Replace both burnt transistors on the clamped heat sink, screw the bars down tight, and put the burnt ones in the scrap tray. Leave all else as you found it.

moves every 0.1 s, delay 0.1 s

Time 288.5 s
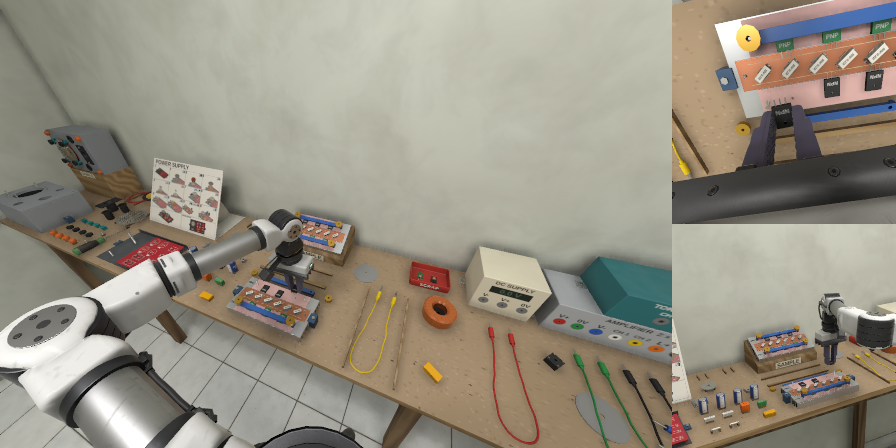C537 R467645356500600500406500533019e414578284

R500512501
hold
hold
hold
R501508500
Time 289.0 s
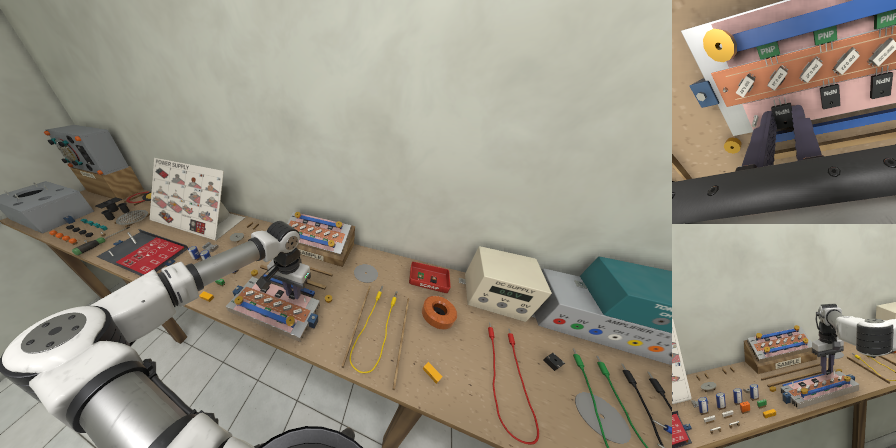C537 R466652357500600501407500537019e414582284

R501515500
R501516500
R500510500500499500500
R500507500
hold
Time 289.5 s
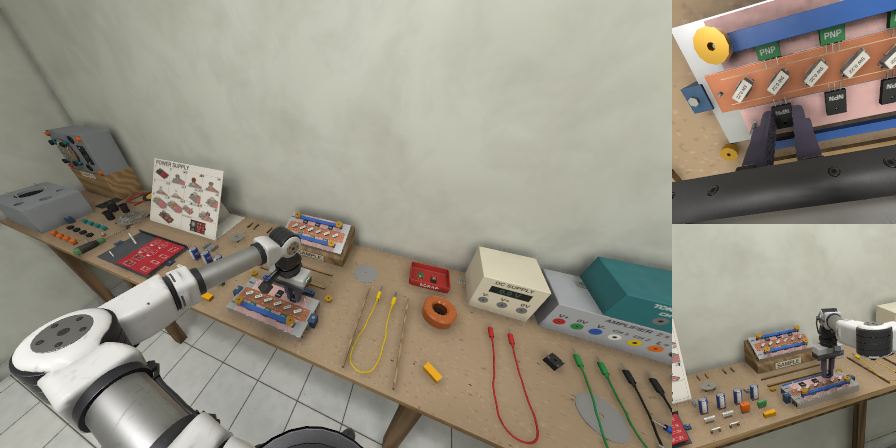C536 R466656358500600501407500536019e414584285

hold
R500496500
R500487500
R500486500
hold
hold
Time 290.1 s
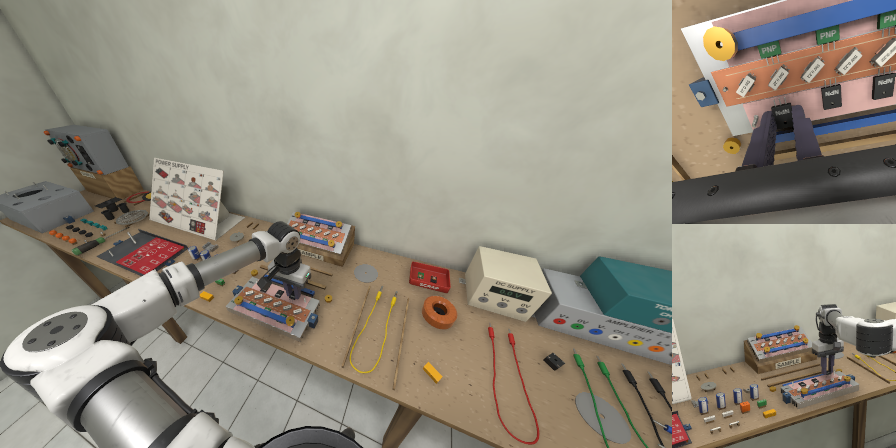C537 R466653357500600501407500536019e414582284

hold
R500507500
R500514500
R500515500
R500511501
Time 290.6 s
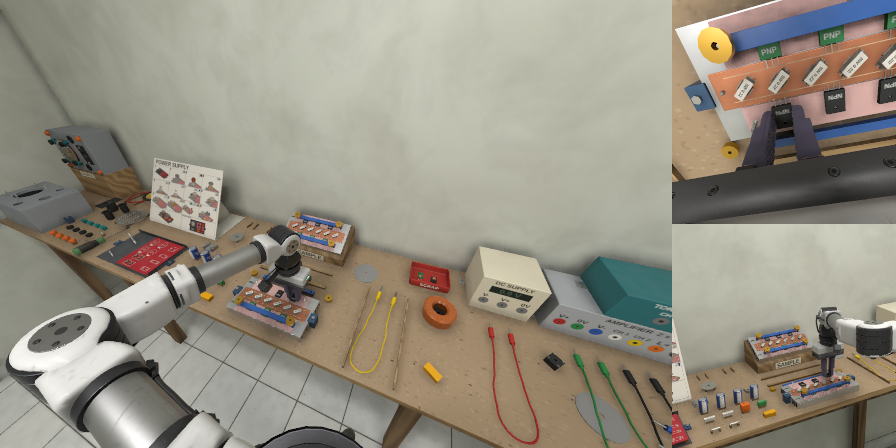C537 R466656357500600500407500536019e414583284

hold
hold
R500503501500500500510
R500502501500500500509
hold
hold
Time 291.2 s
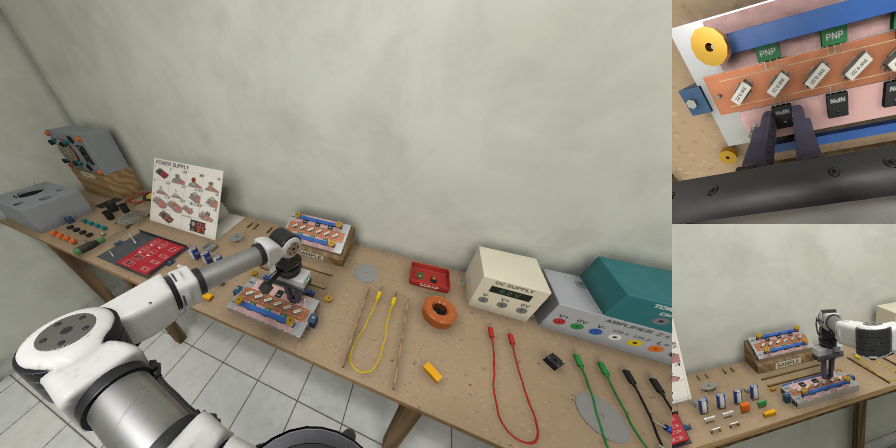C537 R466658357500600500407500536019e414584285

hold
R500501500
hold
hold
R500487500500495500500
R500473501500487500497
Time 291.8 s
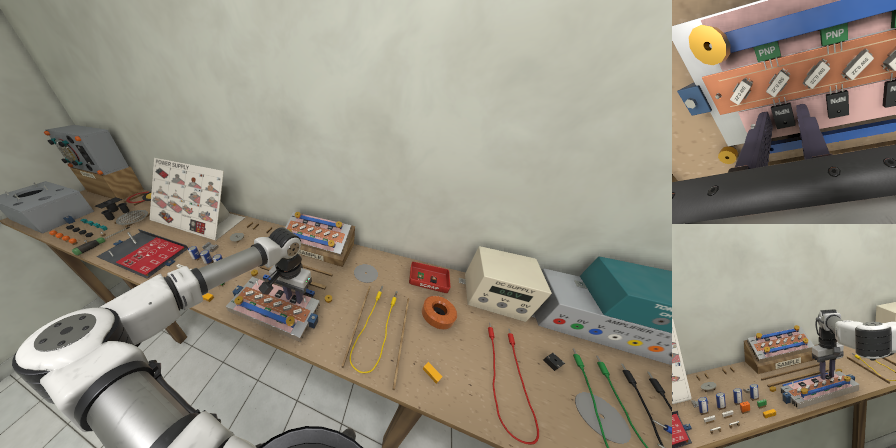C537 R466658357500600500407500536028e414584285

R497466505500471500500e501485500
R495470510500457500500e503488504
R491479519500449500500
R488488525500448500500
R485496529500448500500
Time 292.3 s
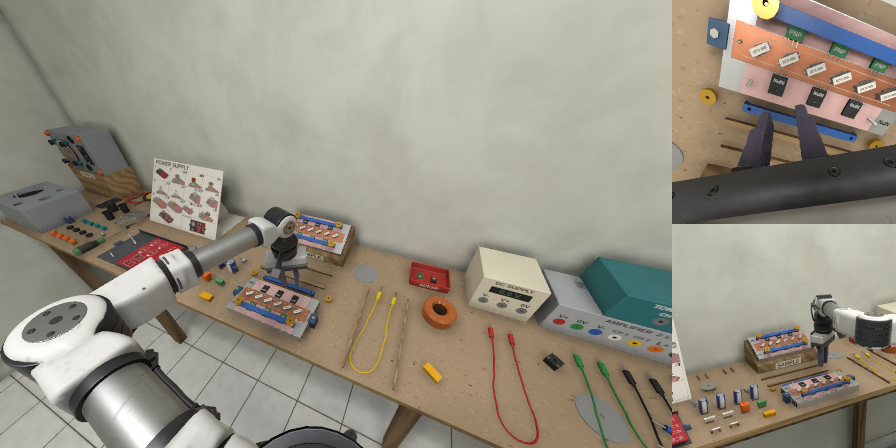C537 R463644363500600500404500473025e415578286

R485502529500448500500
R487511525500448500500
R490518519501452500500
R495514511501469500500
R498506504
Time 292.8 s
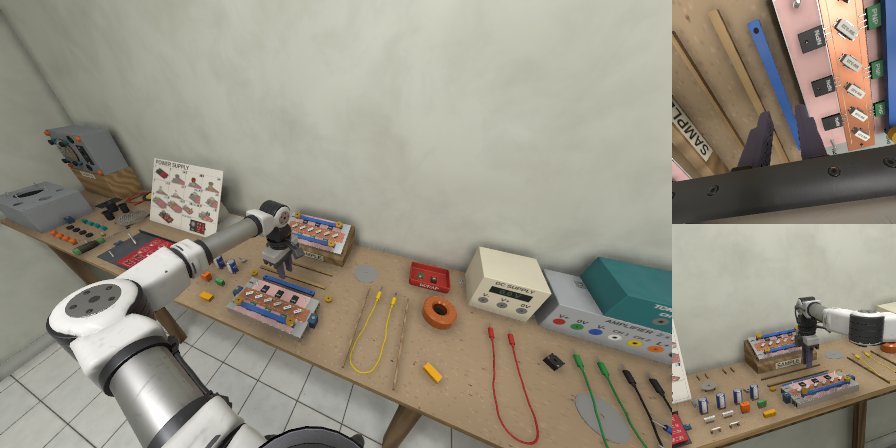C537 R457648375500600500459500409025e419579293

hold
hold
R500517500
R500534500500500500500
R500538500
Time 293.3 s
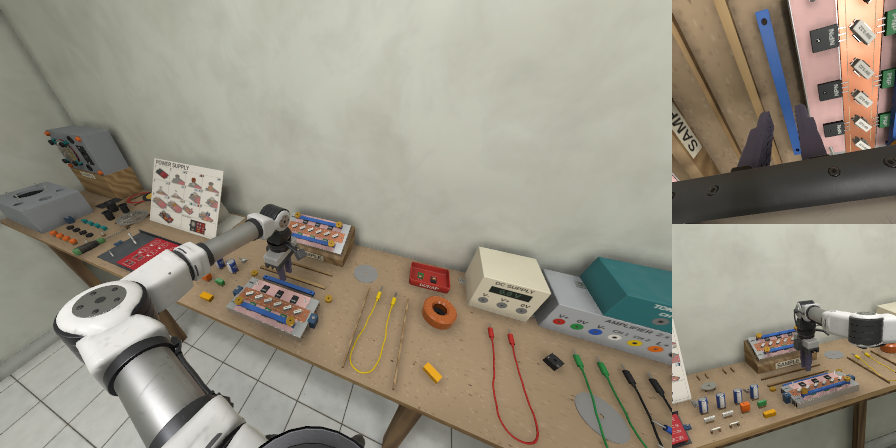C537 R457653375500600500463500407025e419581294

R500529500
R500516500
hold
hold
R499500499500500500475
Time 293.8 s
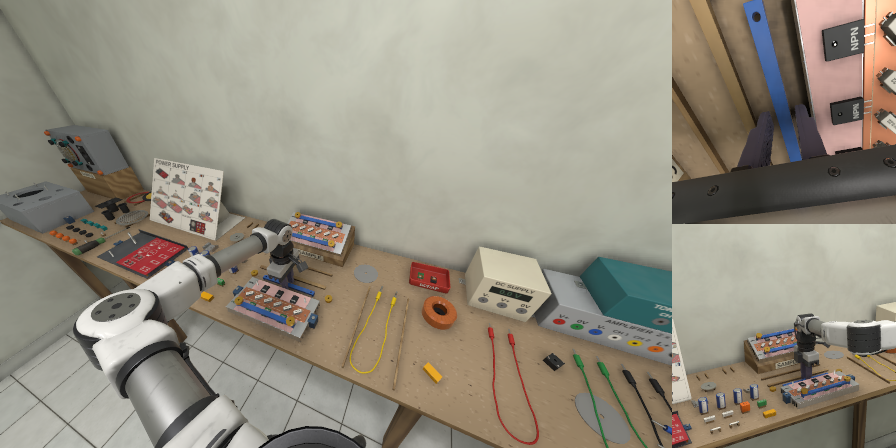C537 R457663375500600500463500407025e420587295

hold
R500500500
hold
hold
hold
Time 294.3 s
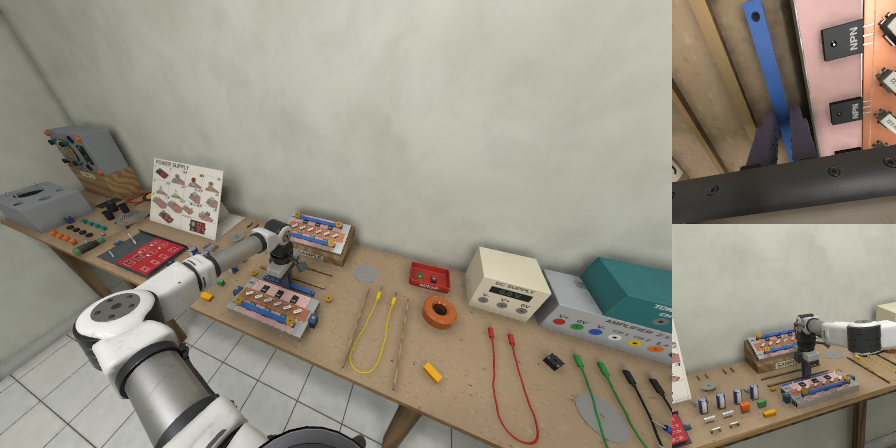C537 R457663375500600500463500407013e420587295

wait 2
R500493500
R500484500
R500470500
R500462498
R496463487
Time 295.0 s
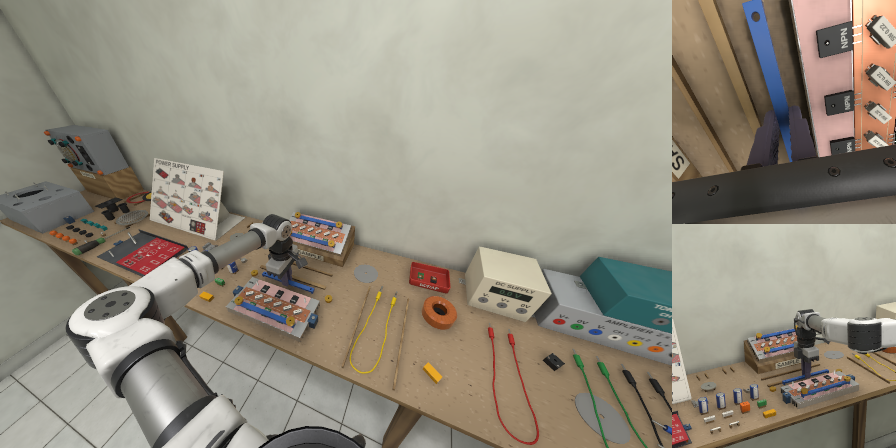C537 R457657375500600500463500407013e419584294

R493473475
R492493471
R493509475
R496513485
R498506494
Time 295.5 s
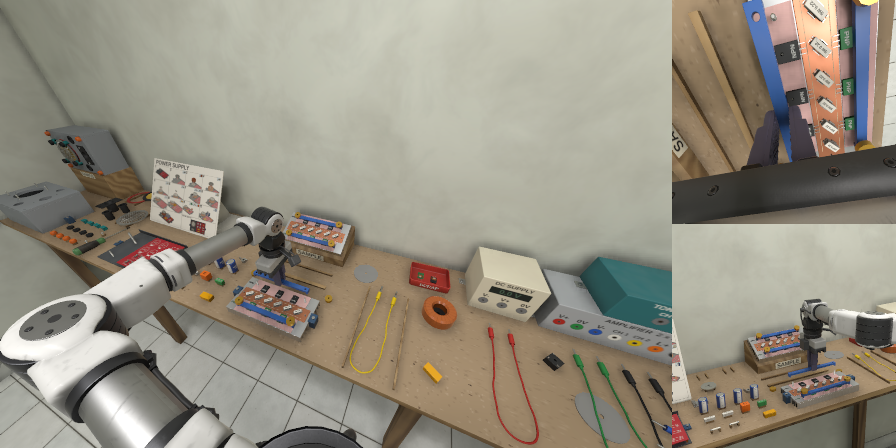C537 R454648365500600500463500407013e414578285

hold
hold
R500505500
R500511499
R501513499
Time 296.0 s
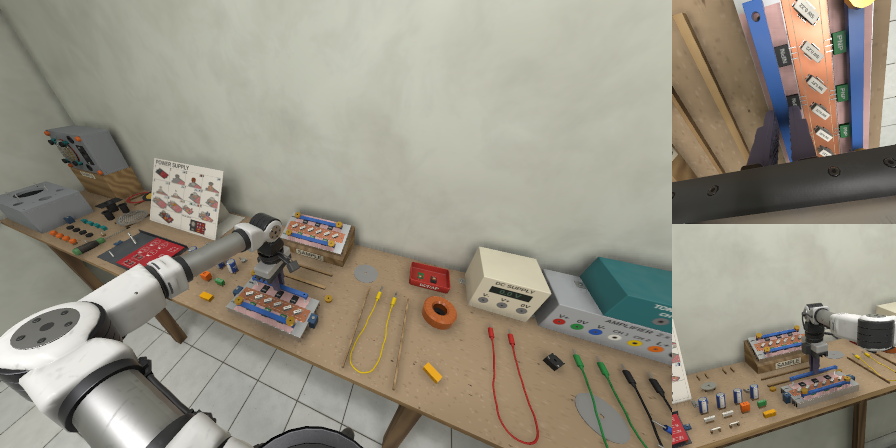C537 R454651363500600500463500407013e414579284

R500511500
R500509500e500508501
R500509500
hold
R500502500
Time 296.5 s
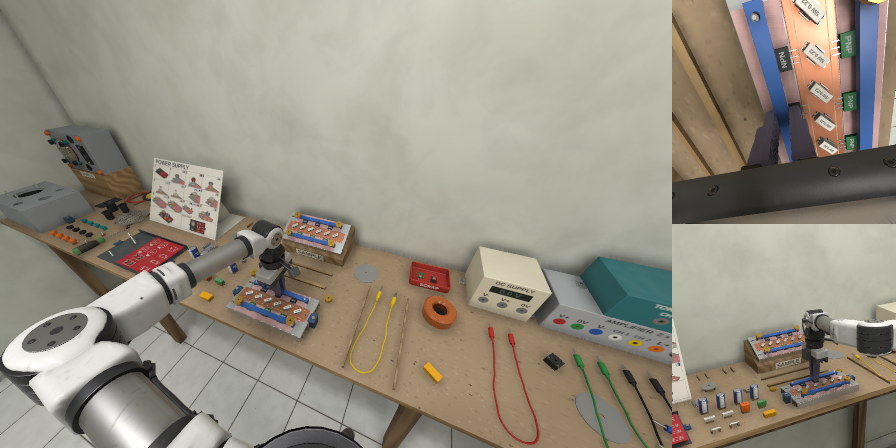C537 R454656363500600500463500407013e413582284

hold
hold
R500501500500499500513
hold
hold
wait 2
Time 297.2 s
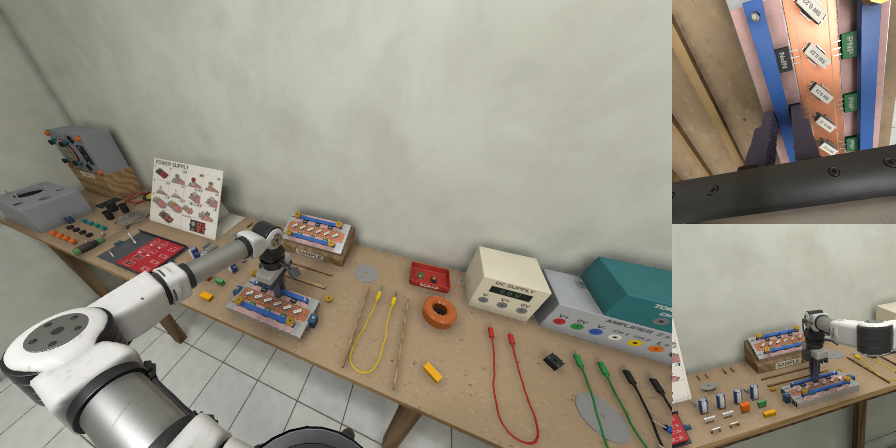C537 R454656363500600500464500407024e413582284

hold
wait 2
R503482500500491500508
R509467499500480500500
R526467498500466500500
R544480498500455500500
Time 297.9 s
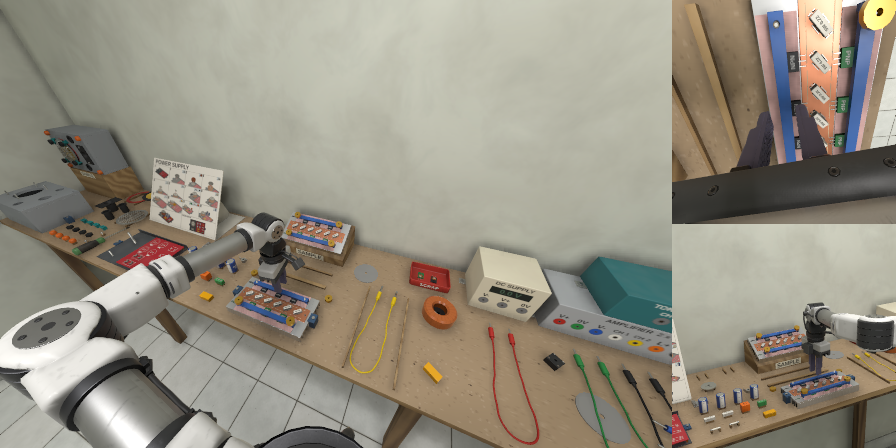C537 R456648363500600500481500402026e414579284

R556491497499450500500
R558498497499448500500
R558504497500448500500
R555510497500450500500
R539523498500458499500e516510523
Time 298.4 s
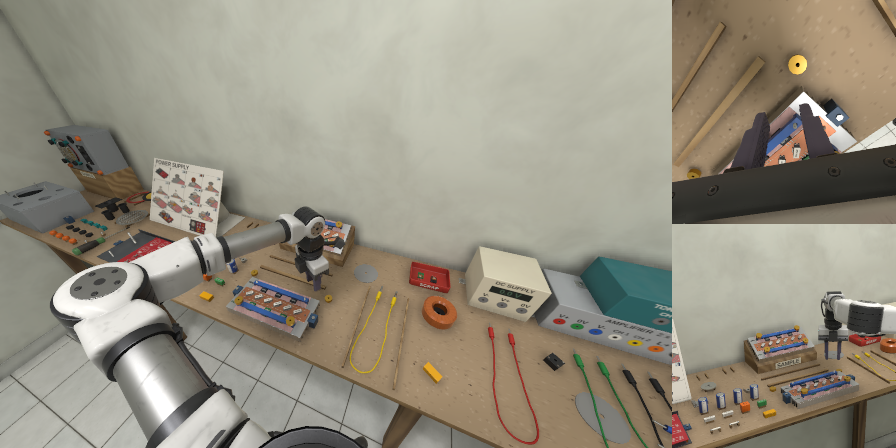C537 R484646362499600500564500423034e422573296

R522532498500469499500e508519514
R508526499500483499500e503514506
Re501505502
hold
R500499500
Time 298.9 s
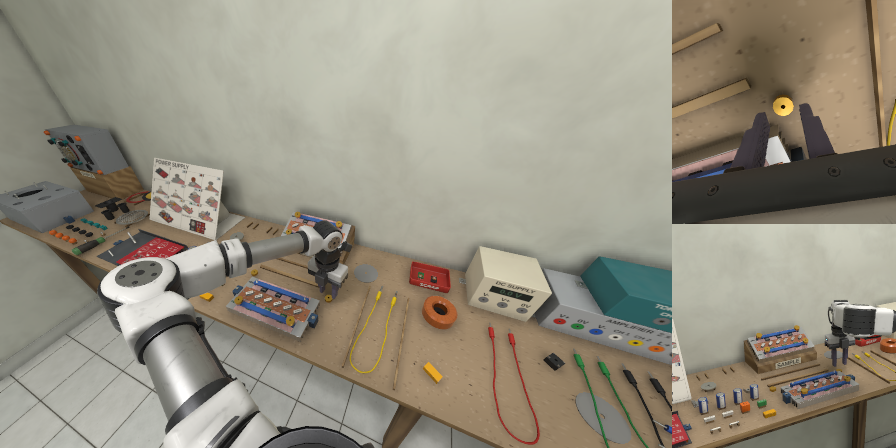C537 R493656361500600499587499451034e426578303

R500502500
R500511500
R500519501
R500521501
R500515500
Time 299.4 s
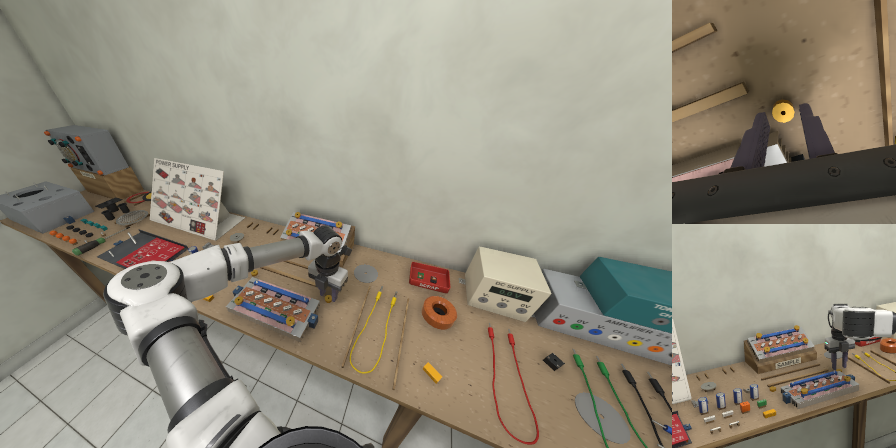C537 R493661361500600499587499451034e427580304

R500508499
hold
hold
R499500501500500501466
hold
hold
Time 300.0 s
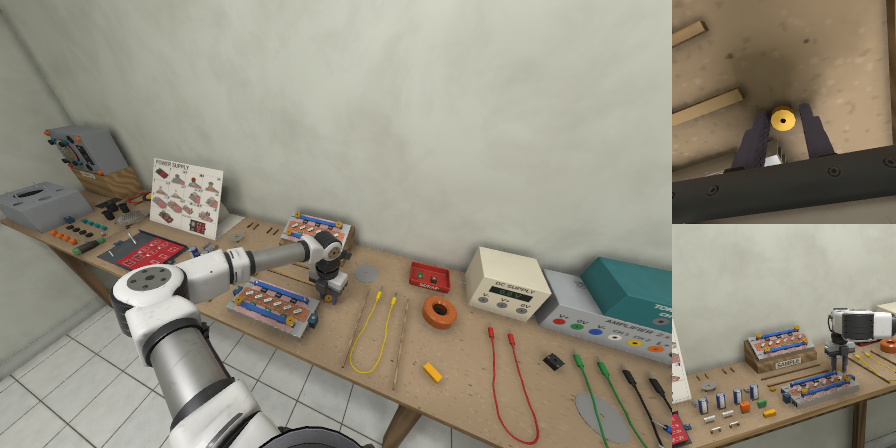C537 R493664361500600499587499451034e427582304

hold
hold
hold
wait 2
R500493500501497500500
R500485500501493500500
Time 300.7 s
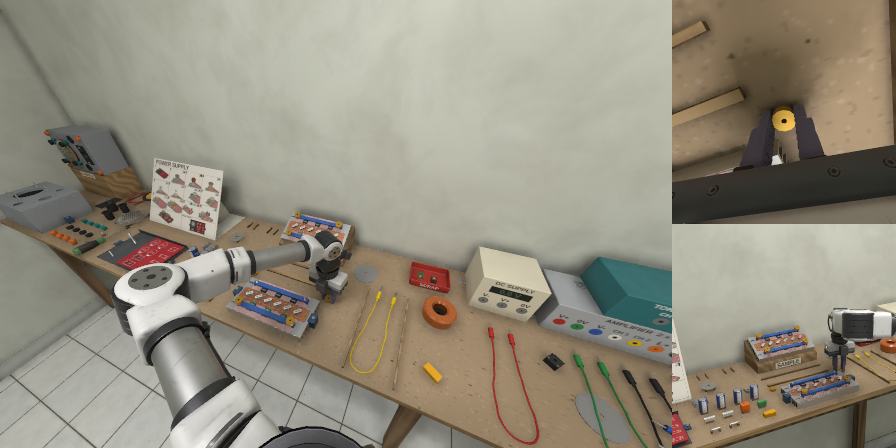C537 R493664361500600499587500451022e427582304

R500472499500481500500
R499463499499469499500
R491460497500461499500
R481465493500458500500
R468480489500457500500
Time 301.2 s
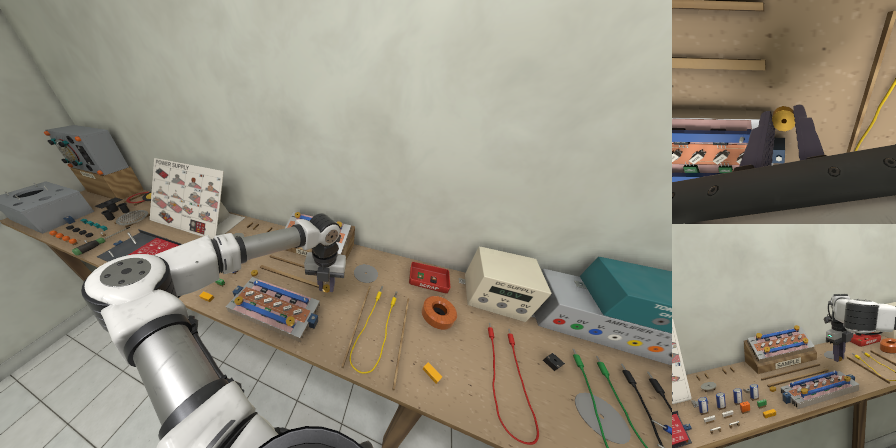C537 R490648361501600500600499496022e425574301

R461495487499459500500
R465512488499466500500
R476520491500475500500
R488517495500486500500
hold
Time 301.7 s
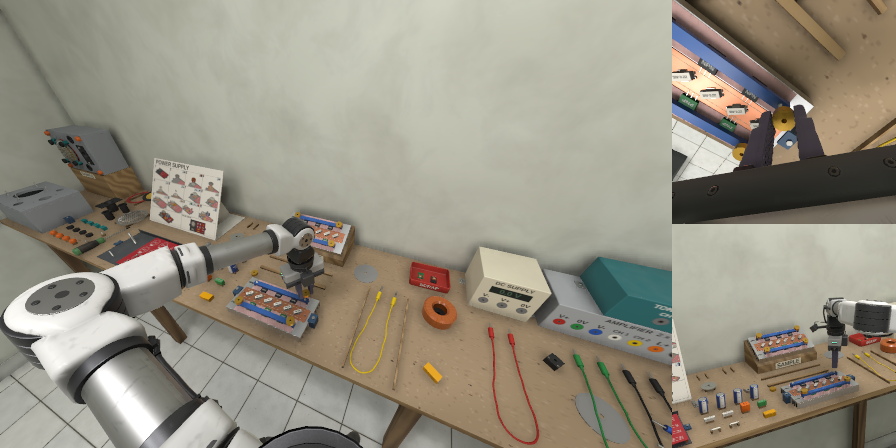C537 R475650355501600500585499552022e418570289

hold
hold
R500504501
R500508501
R501509501
R501507500
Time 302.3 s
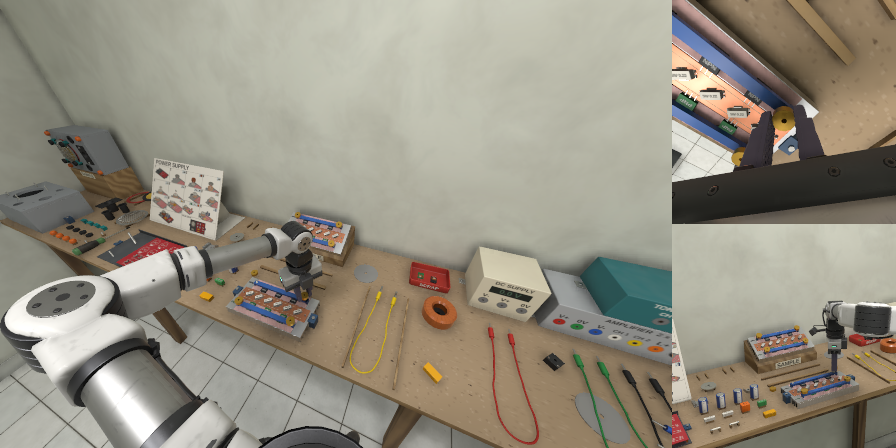C537 R474652355501600500584500554022e417572289

hold
hold
R501503500500522500500
R501503500500544500500e498507499
R501503500500555500500
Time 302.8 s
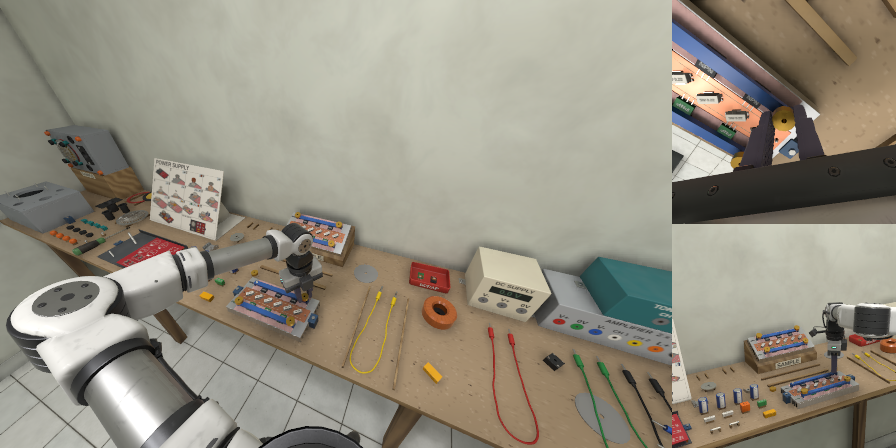C537 R475653355500600500589500546022e417572289

R500503500500556500500
R500503500500556500500
R500503500500556500500
R500503500500556500500
R500503500500557500500
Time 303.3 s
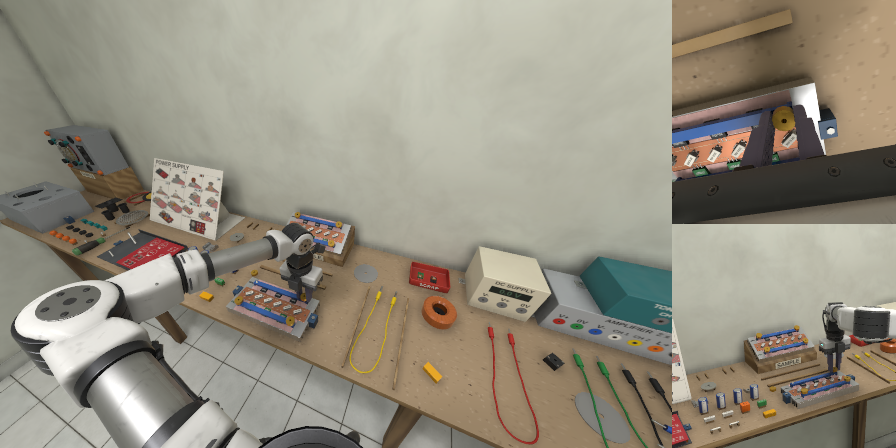C537 R475653355500600500588500453022e417575289

R500503500500557500500
R500503500500556500500
R500503500500556500500
R500503500500557500500
R500503500500557500500
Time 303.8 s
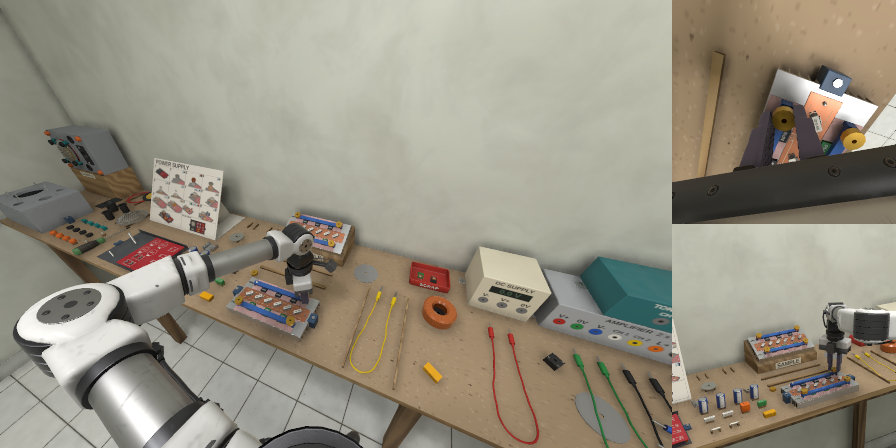C537 R475653355500600500511500401022e417576289

R500503500500556500500
R500503501500556500500
R500503501500556500500
R500503501500557500500
R500503501500557500500
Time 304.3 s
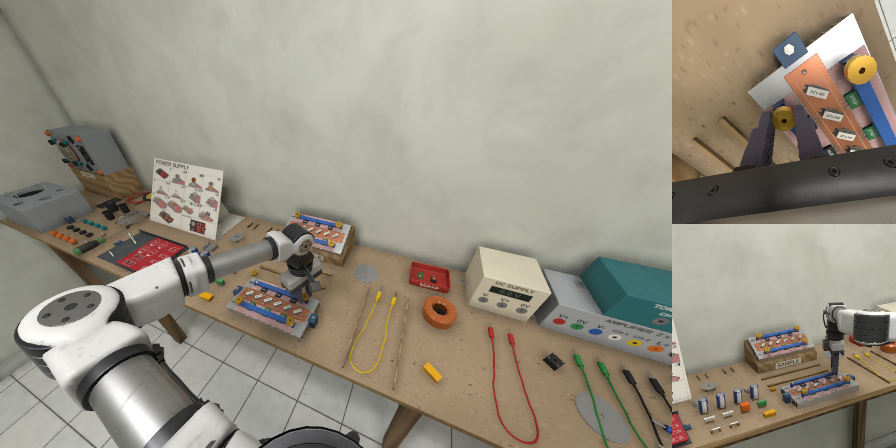C537 R475653355500600500424500436022e416577289

R500503501500556500500
R500503501500556500500
R500503501500556500500
R500503501500553500510
R500503501500535500500
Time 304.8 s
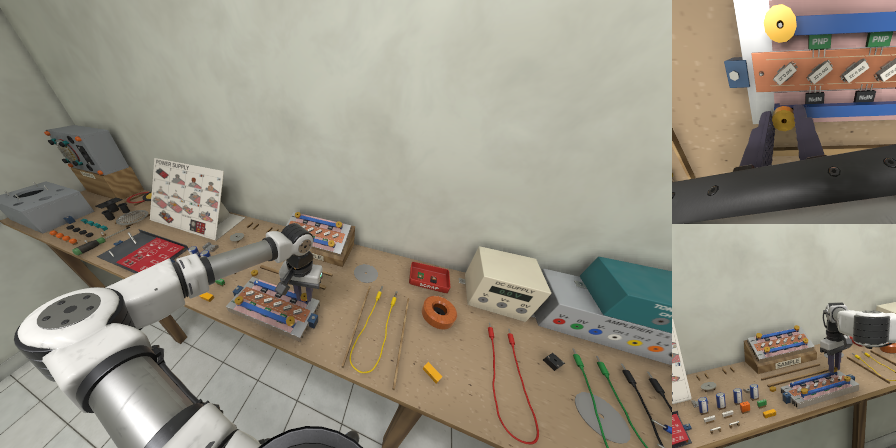C537 R475653355500600500404500527022e416578289

hold
hold
hold
hold
R500500500
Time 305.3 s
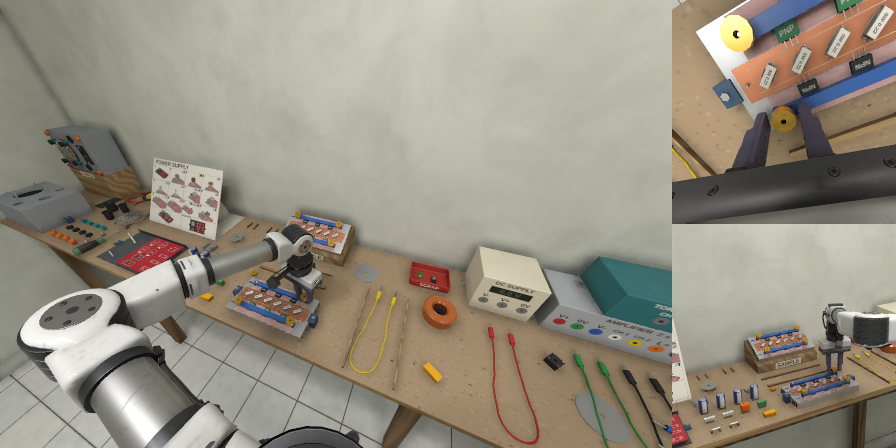C537 R475654355500600500417500555032e416578289

hold
hold
R500500500501479500500e500503500
R500500500500457500500
R500500500500445500500
R500500500500444500500
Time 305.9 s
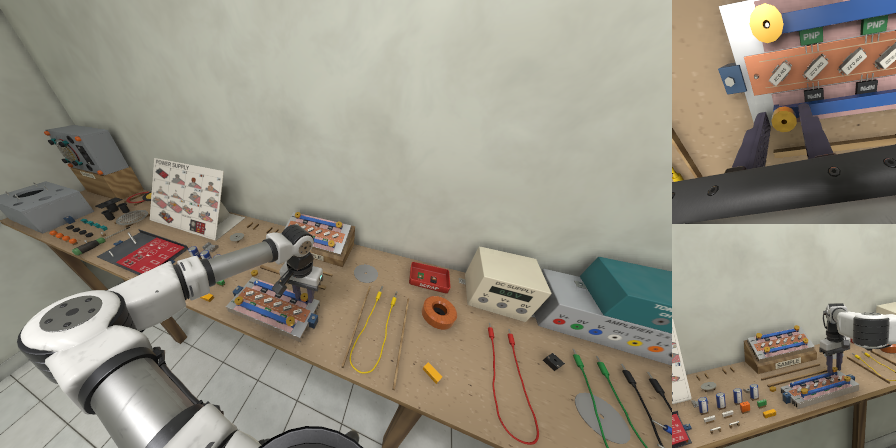C537 R475654355500600500402500520032e416579288

R500500500500444500500
R500500500500444500500
R500500500500444500500
R500500500500444500500
R500500500500444500500e499501499
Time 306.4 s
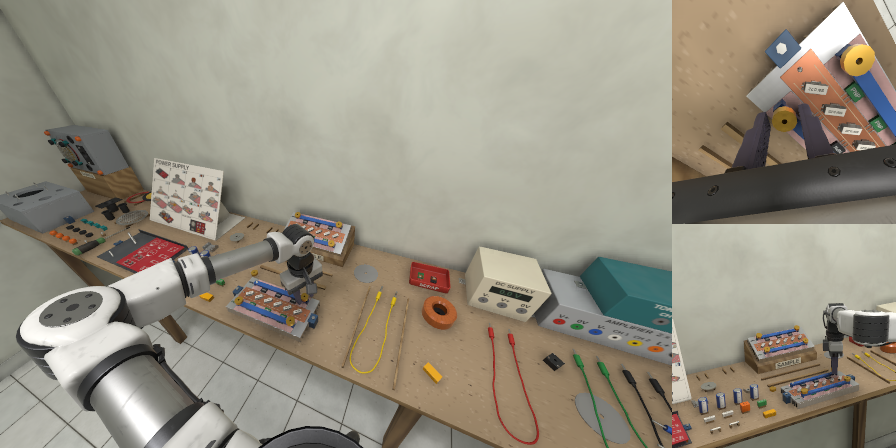C537 R475654355499600500429500430032e416577289

R500500500500444500500
R500500500500445500500
R500500500500445500500
R501500499500444499500
R500500499500444499500
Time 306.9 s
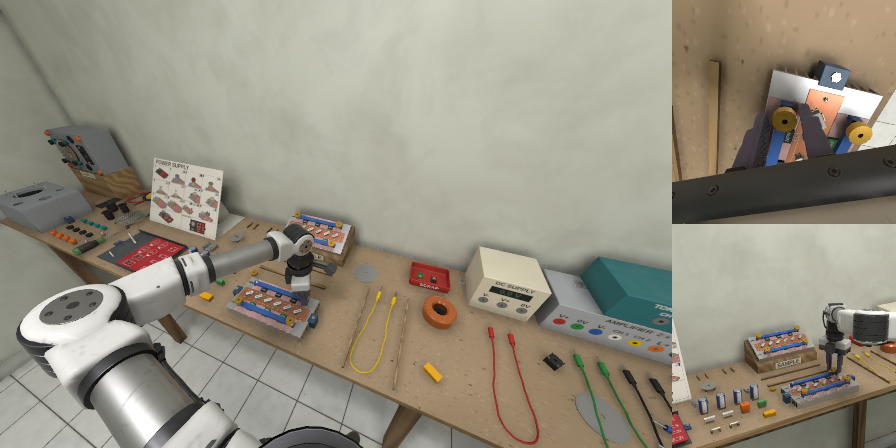C537 R475654355499600499519500402032e417576289

R500500500500444500500
R500500501500444500500
R500499500500444500500
R500499500500444500500e500500500
R500500500500445500500
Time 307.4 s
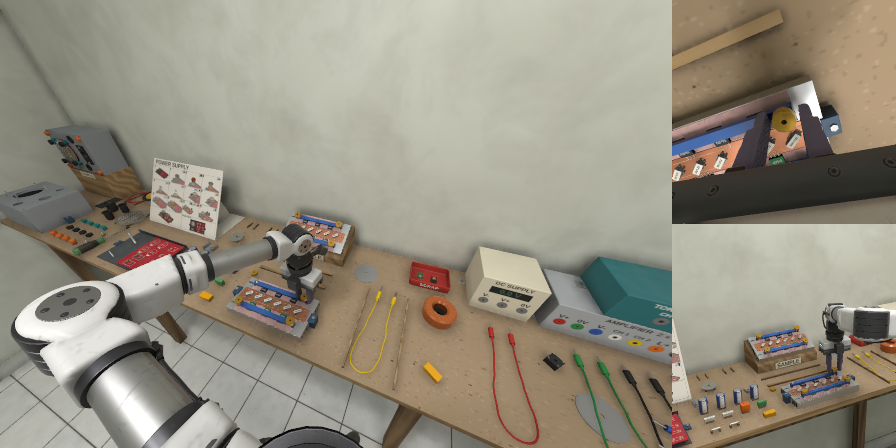C537 R475653355500600499592499461032e417575289

R501500500500445500500
R500500500500444500500
R500500500500444500500
R500500500500444500500
R500500500500444500500
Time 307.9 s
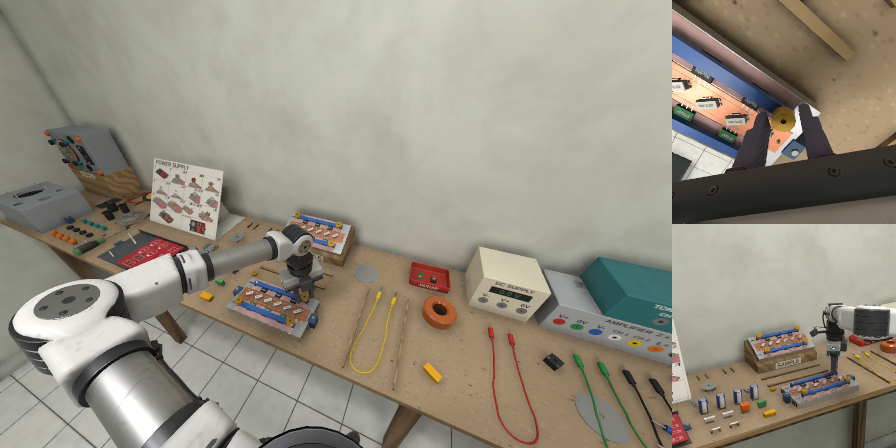C537 R475654355501600500584500555032e417574289

R500500500500444500500
R500500500500444500500
R500499500500444500500
R500499500500448500500e501497500
R500500500500466500500
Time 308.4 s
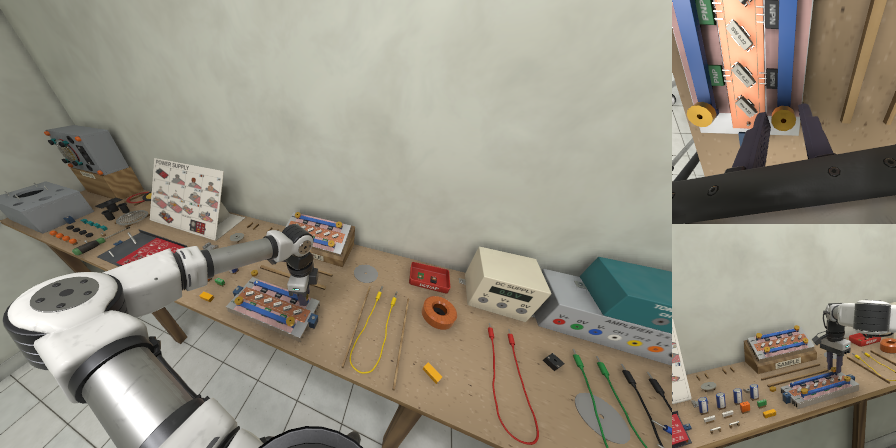C537 R475653355500600500501500600032e418570289

R500500500500486500500
hold
R500500500500500500468
hold
hold
hold
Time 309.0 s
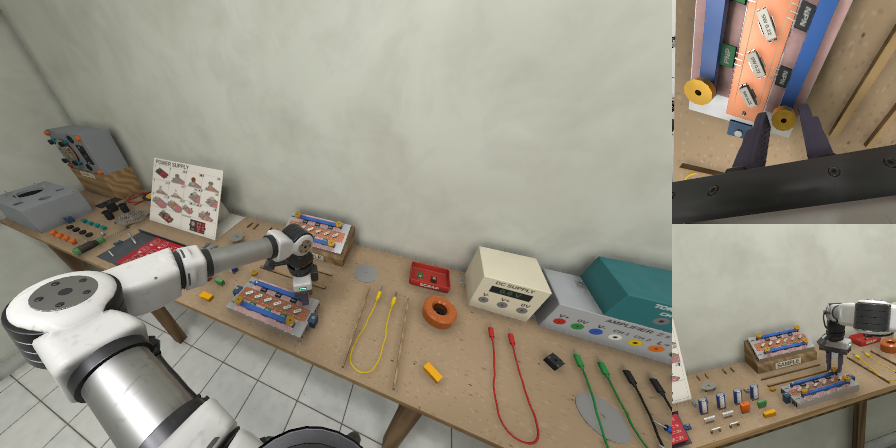C537 R475653355500600501480500598032e418570289

hold
hold
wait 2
R500500500500522500500
R500500500500544500500
R500500500500555500500
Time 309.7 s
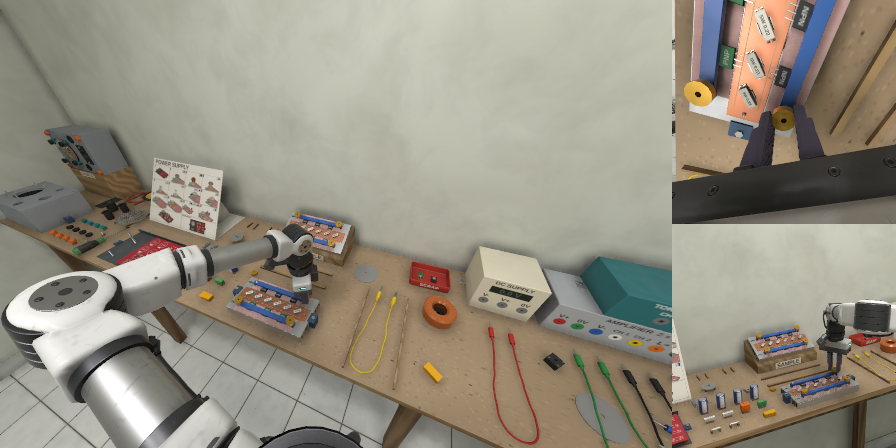C537 R475653355500600500490500599022e418570289

R500500500500556500500
R500500500500556500500
R500500500500556500500
R500500501500556500500
R500500501500556500500
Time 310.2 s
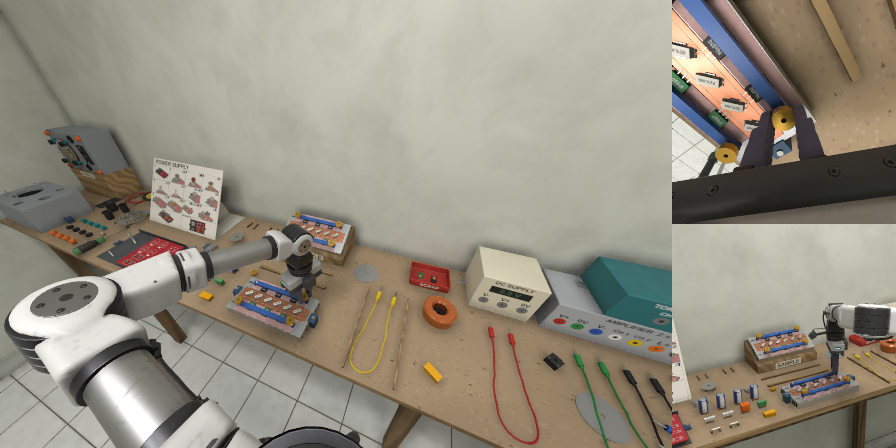C537 R475653355501600500577500564022e417572289

R500500501500556500500
R500500501500556500500
R500500501500556500500
R501500501500556500500
R501500501500556500500
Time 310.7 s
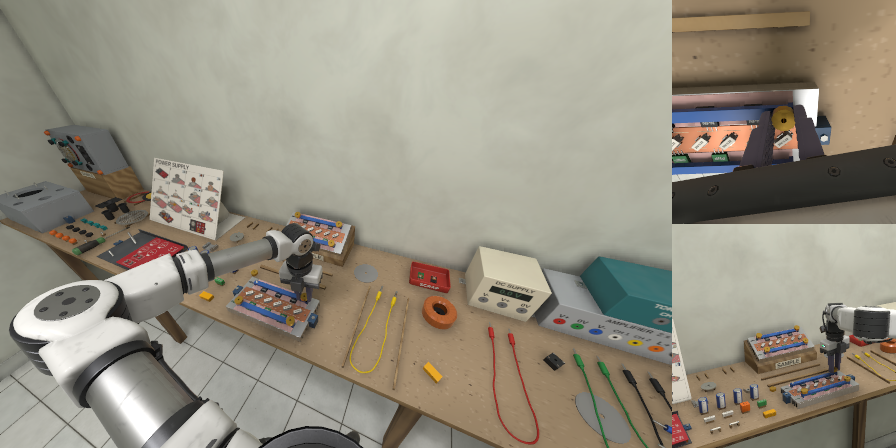C537 R475653355500600499596499472022e417574289

R501500501500556500500
R501500501500556500500
R501500501500556500500
R501500501500556500500
R501500500500556500500
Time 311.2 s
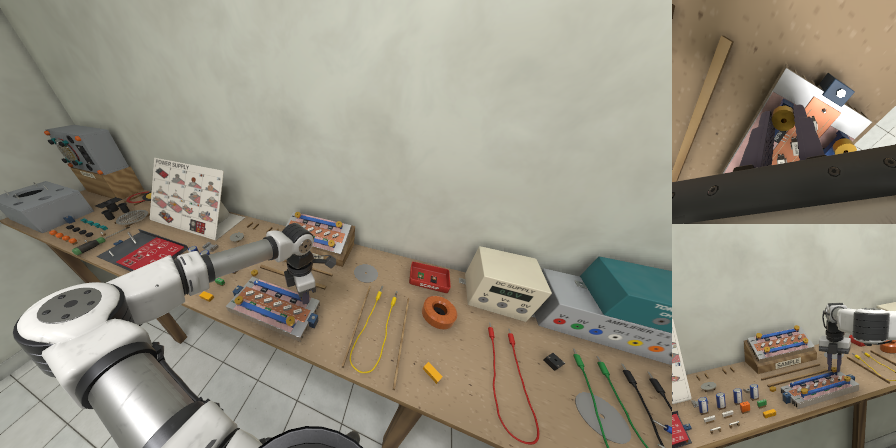C537 R474653355500600499530499405022e417576289

R501500500500556500500
R501500500500556500500
R501500500500556500500
R501500500500556500500
R501500500500556500500
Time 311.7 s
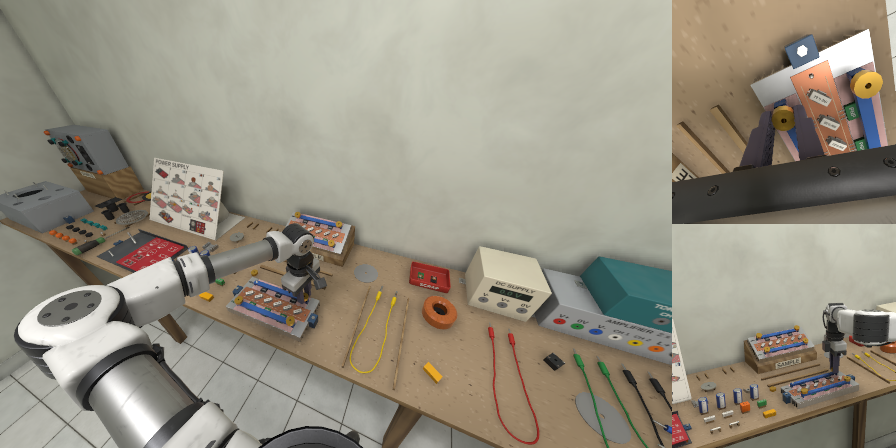C537 R474653355499600500437500422022e416577289

R501500500500556500500
R501500500500556500500
R501500500500556500500
R500500500500556500500
R500500500500553500510
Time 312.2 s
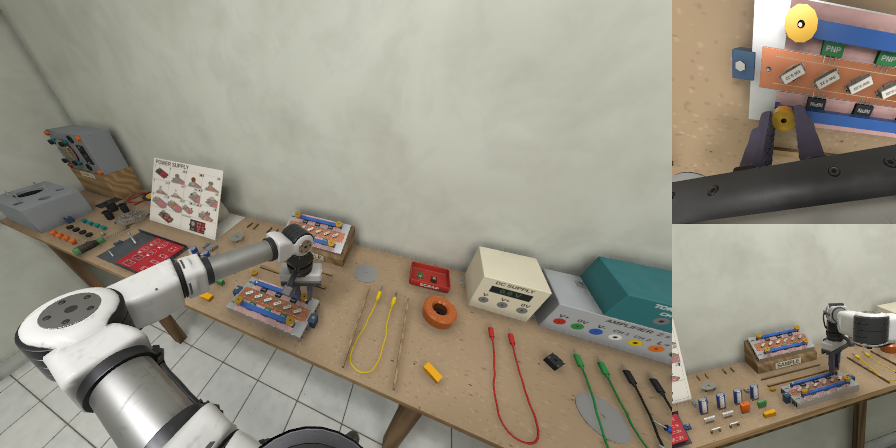C537 R475653355500600500400500509022e416578288

R500500500500535500500
Re499503499
hold
R500500500
hold
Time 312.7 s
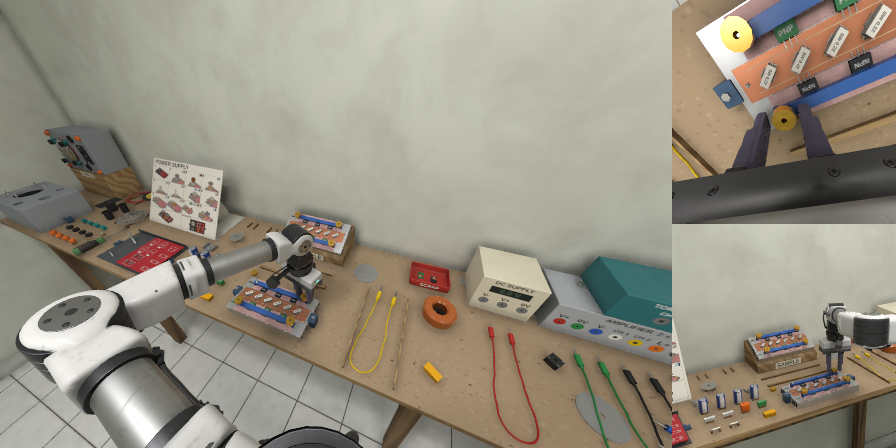C537 R475653355500600500417500556032e416579288

hold
R500500500500478500500
R500500500500457500500
R500500500500445500500
R500500500500444500500
R500500500500444500500e501501502
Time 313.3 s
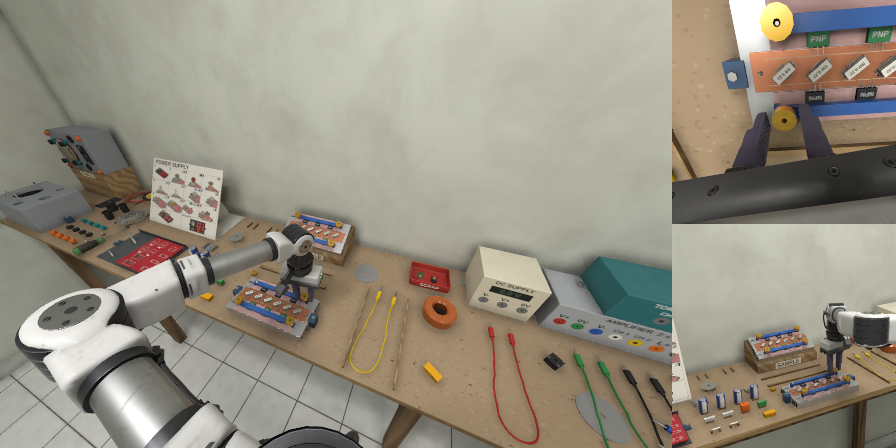C537 R475653355500600500401500511032e416578288

R500500500500445500500
R500500500500444500500
R500500500500444500500
R500500500500444500500
R500500500500444500500
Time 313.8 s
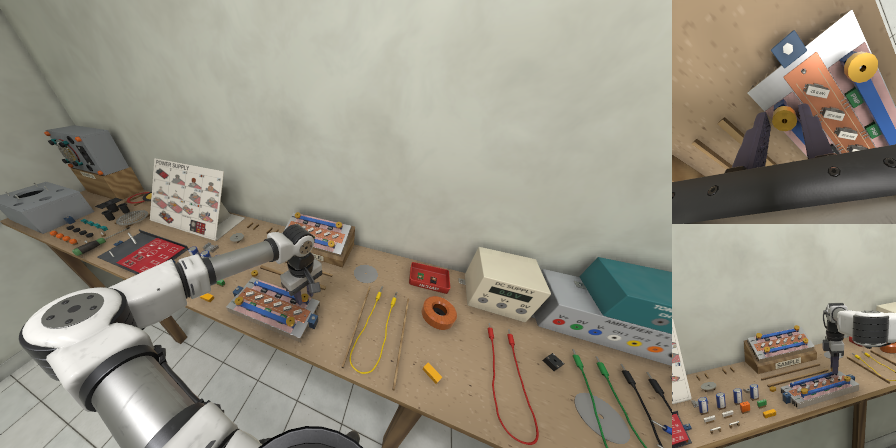C537 R475654355499600500436499424032e416578289

R500500500500444499500
R500500499500444499500
R500500499500444500500
R500500500500445500500
R501500500500445500500e500501500
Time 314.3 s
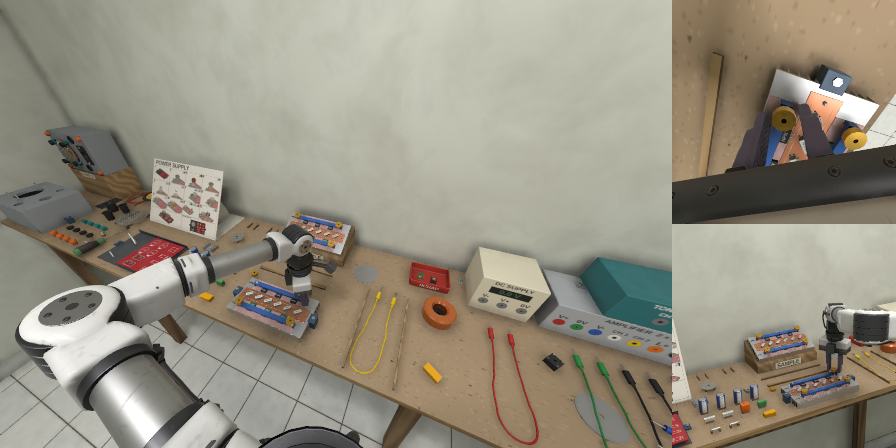C537 R475654355500600499528499404032e417576289

R500500500500444500500
R500500500500444500500
R500500500500444500500
R500500500500444500500
R500500500500444500500
